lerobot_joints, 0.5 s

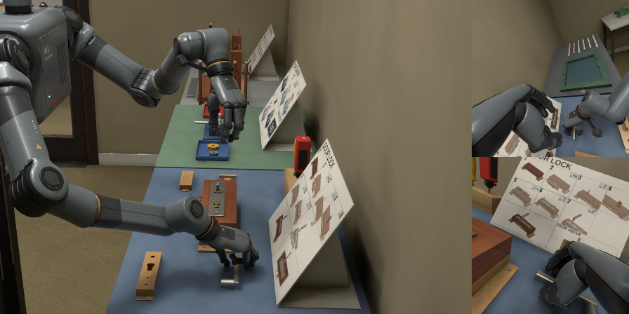R joints 22 43 -59 84 7 -27 77, 591 -148 19, 9 30 -95, 100 2 10, 32, tips 17 22 124, 26 71 125, 6 71 125, -13 40 66. L joints 51 12 -35 100 48 -90 12, 544 -101 345, -11 -3 -99, -57 82 4, 40, tips 17 -19 124, 26 -75 125, 6 -75 125, -13 -40 67. Torso joints 798. Base. Camera 586 -1481 826, 0 93 -37, 100 1 3
{"right_j1.pos": 22.4, "right_j2.pos": 42.7, "right_j3.pos": -58.7, "right_j4.pos": 84.3, "right_j5.pos": 7.1, "right_j6.pos": -26.9, "right_j7.pos": 77.0, "right_grip.pos": 33, "right_thumb_x.pos": 16.8, "right_thumb_y.pos": 22.4, "right_thumb_z.pos": 123.6, "right_index_x.pos": 25.7, "right_index_y.pos": 70.9, "right_index_z.pos": 124.7, "right_middle_x.pos": 5.6, "right_middle_y.pos": 70.8, "right_middle_z.pos": 124.9, "right_ring_x.pos": -13.1, "right_ring_y.pos": 40.1, "right_ring_z.pos": 66.2, "left_j1.pos": 50.6, "left_j2.pos": 11.9, "left_j3.pos": -34.6, "left_j4.pos": 99.9, "left_j5.pos": 47.9, "left_j6.pos": -90.0, "left_j7.pos": 11.9, "left_grip.pos": 42, "left_thumb_x.pos": 17.0, "left_thumb_y.pos": -18.5, "left_thumb_z.pos": 123.9, "left_index_x.pos": 26.1, "left_index_y.pos": -74.8, "left_index_z.pos": 125.0, "left_middle_x.pos": 5.6, "left_middle_y.pos": -75.4, "left_middle_z.pos": 124.8, "left_ring_x.pos": -13.1, "left_ring_y.pos": -40.3, "left_ring_z.pos": 66.8, "t1.pos": 798.3, "forward.pos": 0.0, "left.pos": 0.0, "turn_left.pos": 0.0}

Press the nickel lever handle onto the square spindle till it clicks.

{"right_j1.pos": 22.2, "right_j2.pos": 42.5, "right_j3.pos": -58.4, "right_j4.pos": 84.1, "right_j5.pos": 6.6, "right_j6.pos": -26.7, "right_j7.pos": 77.2, "right_grip.pos": 14, "right_thumb_x.pos": 17.1, "right_thumb_y.pos": 31.5, "right_thumb_z.pos": 123.6, "right_index_x.pos": 24.8, "right_index_y.pos": 61.3, "right_index_z.pos": 124.8, "right_middle_x.pos": 5.6, "right_middle_y.pos": 59.2, "right_middle_z.pos": 124.9, "right_ring_x.pos": -13.1, "right_ring_y.pos": 40.2, "right_ring_z.pos": 66.3, "left_j1.pos": 50.7, "left_j2.pos": 11.9, "left_j3.pos": -34.6, "left_j4.pos": 99.8, "left_j5.pos": 47.9, "left_j6.pos": -90.0, "left_j7.pos": 11.9, "left_grip.pos": 42, "left_thumb_x.pos": 16.9, "left_thumb_y.pos": -19.0, "left_thumb_z.pos": 123.5, "left_index_x.pos": 26.2, "left_index_y.pos": -74.8, "left_index_z.pos": 125.0, "left_middle_x.pos": 5.6, "left_middle_y.pos": -75.5, "left_middle_z.pos": 124.9, "left_ring_x.pos": -13.1, "left_ring_y.pos": -40.3, "left_ring_z.pos": 66.9, "t1.pos": 798.3, "forward.pos": 0.0, "left.pos": 0.0, "turn_left.pos": 0.0}
